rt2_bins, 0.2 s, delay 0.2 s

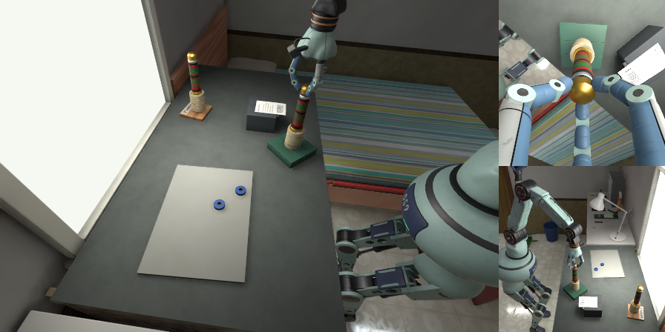R 414 -165 249, 0 0 -100, 39 -92 0, 25, tips 0 -20 146, 18 10 147, -18 11 147. Base. Camera 445 460 573, 12 -66 -74, -97 -24 5

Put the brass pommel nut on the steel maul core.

0 128 128 128 128 128 42 236 128 128 128 128 128 128 128 128 128 128 128 128
